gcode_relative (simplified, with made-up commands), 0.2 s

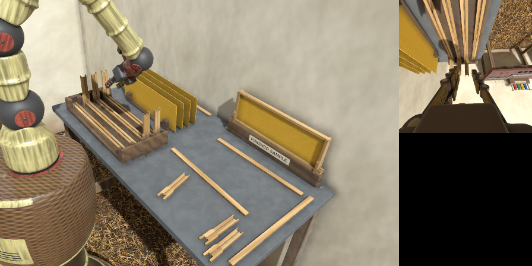R 444 -110 253, 45 60 -66, -80 60 0, 34. Base. Camera -699 -638 895, 81 11 -58, 19 -98 8

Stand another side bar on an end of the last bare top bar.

G91 G1 X-32.5 Y-46.3 Z-10.6 A-8.5 B6.3 C-1.3 S34.0
